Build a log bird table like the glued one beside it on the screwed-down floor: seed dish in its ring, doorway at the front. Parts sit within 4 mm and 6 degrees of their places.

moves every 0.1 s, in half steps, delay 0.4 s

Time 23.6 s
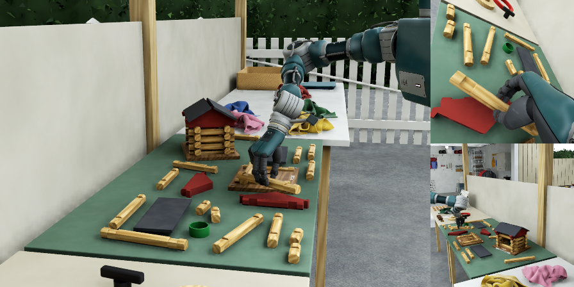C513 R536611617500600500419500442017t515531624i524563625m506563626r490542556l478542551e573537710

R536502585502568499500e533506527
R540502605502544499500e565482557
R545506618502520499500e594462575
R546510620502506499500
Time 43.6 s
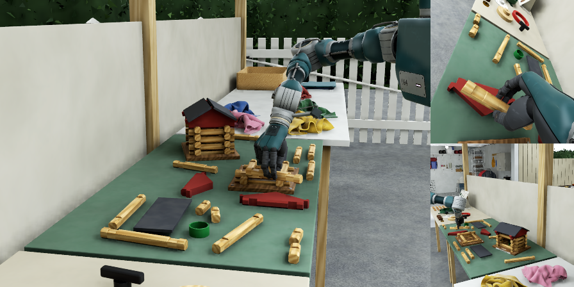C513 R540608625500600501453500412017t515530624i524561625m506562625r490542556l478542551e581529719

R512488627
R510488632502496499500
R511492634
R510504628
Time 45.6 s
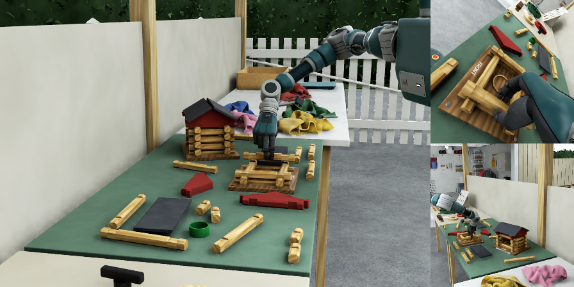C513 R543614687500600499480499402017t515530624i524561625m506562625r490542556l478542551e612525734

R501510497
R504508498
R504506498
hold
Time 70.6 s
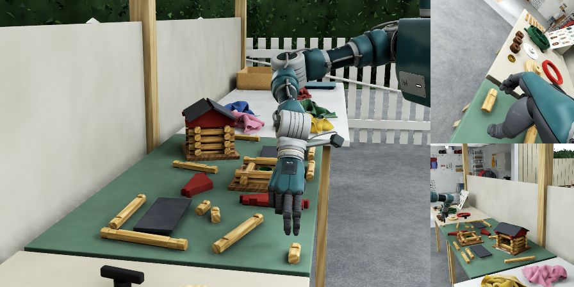C513 R543612527501600500479500402071t515504624i523589625m506590625r490540566l479539559e554544630

hold
hold
hold
R502500504
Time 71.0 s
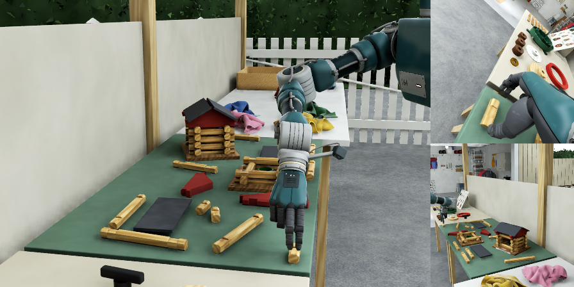C513 R543615523500600500479500402071t515504624i524589625m506590625r490540566l479539559e556548628

hold
hold
hold
R506518508e505520507
R508536514503498501500e514542514
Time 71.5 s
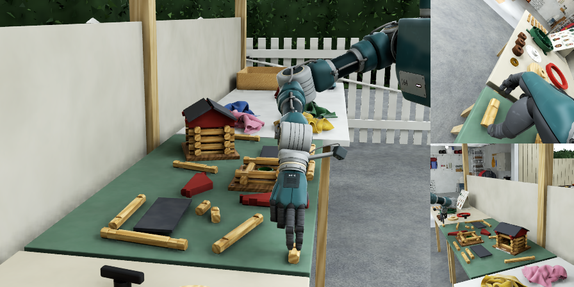C513 R543615524500600499479499402071t515504624i524589625m506590625r490540566l479539559e556548628

R507546512e522554510
R504540505500498500500e522550501
R503528501e516530502
Re508514499
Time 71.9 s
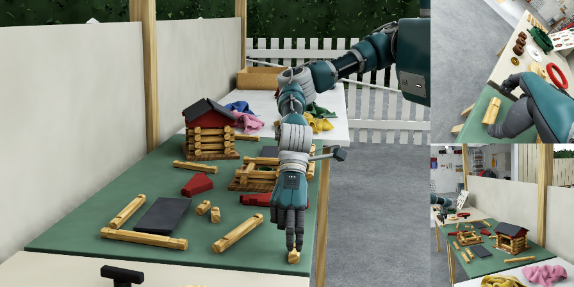C513 R544619525500600500479500402071t515504624i524589625m506590625r490540566l479539559e557552630

hold
hold
Rt500503500i500496500m500497500
Rt500505500i500494500m500495500
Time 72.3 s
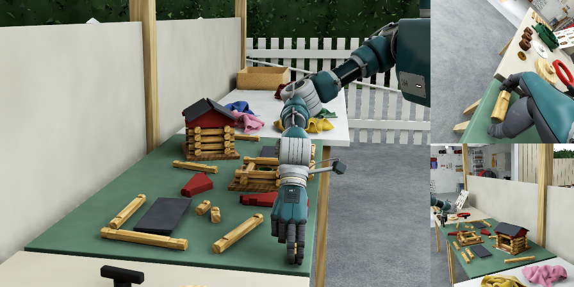C513 R544624526500600500480500402071t515504624i524589625m506590625r490540566l479539559e560559630

Rt500505500i500494500m500495500
Rt500505500i500494500m500495500
Rt500504500i500495500m500495500
Rt500504500i500495500m500495500
Rt500499500i500501500m500499500
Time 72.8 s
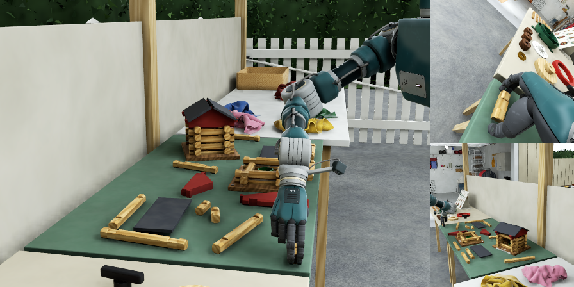C513 R544624526500600500480500402063t515507624i523585625m506586625r490540566l479539559e560559630

Rt501508500i500497500m500497499r500500499
Rt501516499i499493500m500494499r500500497l500500498
Rt501522497i499490499m500491498l501500497
Ri499490499r500500497
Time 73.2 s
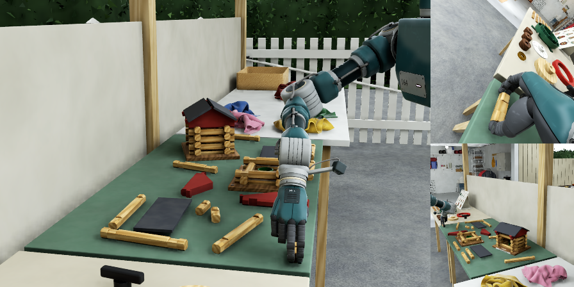C513 R544624526500600500480500402058t515509624i524581625m506582626r490540566l479539559e560559630

Rt501521497i499489499m500488498r500500497l501501498
R503496501t500520497i500495499m500482496r500500497l500500498
R503480501m500481496r500500497l500500498
R502464506
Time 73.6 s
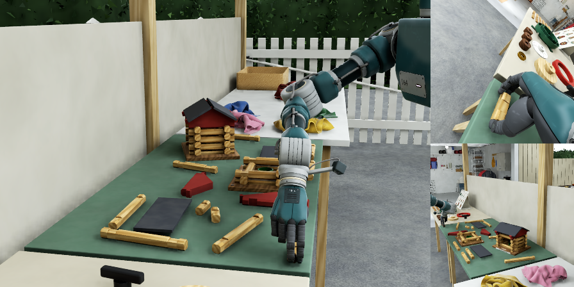C513 R544624526500600500480500402049t516514624i523574625m506584625r490540563l479540557e560559630

R505454539i500500501m501481496r500501497l500501498
R509456579
R510464613e476482619
R514474626t498520496m500482496r500501499l500501498e484480628
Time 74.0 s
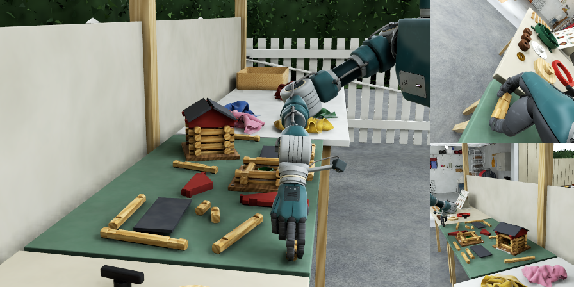C513 R544621526500600500480500402047t516515624i523570624m505584625r490540560l479540554e559557631

R514480633
R515482635
R515484635m501483497r499501499
R514486633
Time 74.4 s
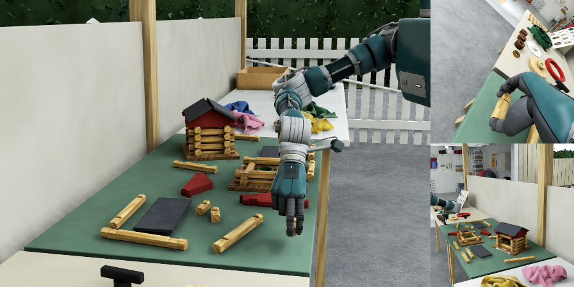C513 R545614546499600500480499402047t516515624i524570625m506584625r490541557l478541552e555554652

R514488633
R514486633t500519497i499500499m500481496r500501499e547462621
R514486633
R514486631
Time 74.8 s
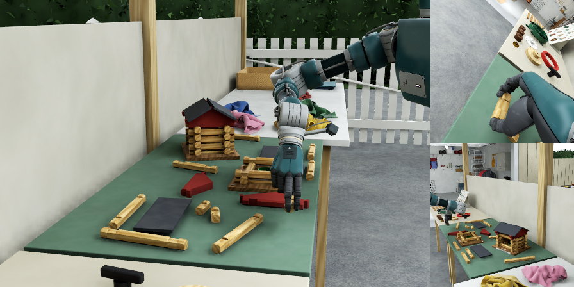C513 R547610573499600499480499402047t515515624i524571625m506585626r490542556l478542551e558551679

R514486631
R512484632
R512486632
R512486632
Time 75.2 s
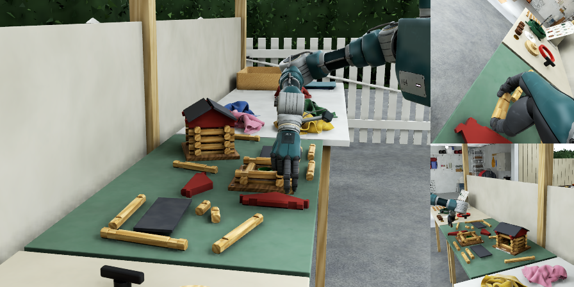C513 R550608601500600500480499402047t515515624i523571624m506585626r490543556l478542551e570543704

R514486633
R513486634
R512486632503500501500
R512486632
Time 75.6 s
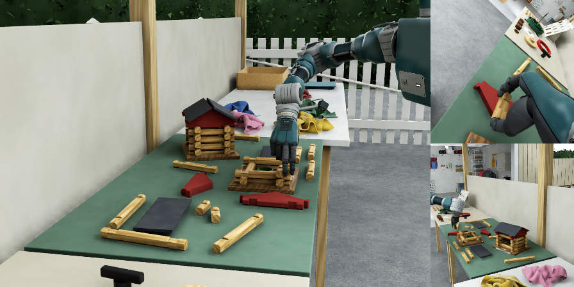C513 R552605628500600499481499402047t515515624i523571624m506585626r490543556l478542551e589534723

R514490633
R514496631502500499500
R513508625
R511522610
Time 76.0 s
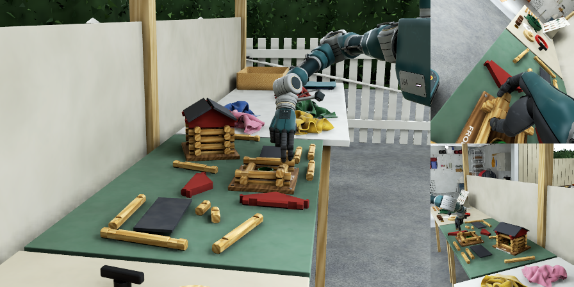C513 R554602655500600500481500402047t515515624i523571624m506585626r490543556l478542551e611525733

R509534572
R506538534
R503526507
R502510499503500501500
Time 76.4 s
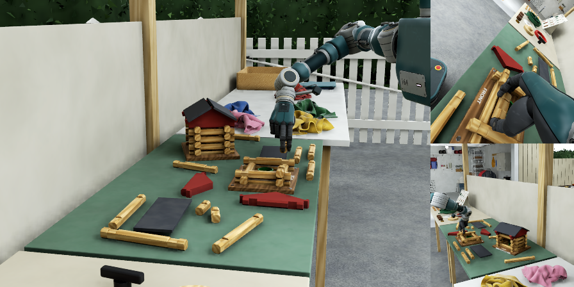C513 R556603680500600499481499402047t515515624i523571624m506585626r490543556l478542551e624519736

hold
hold
hold
hold
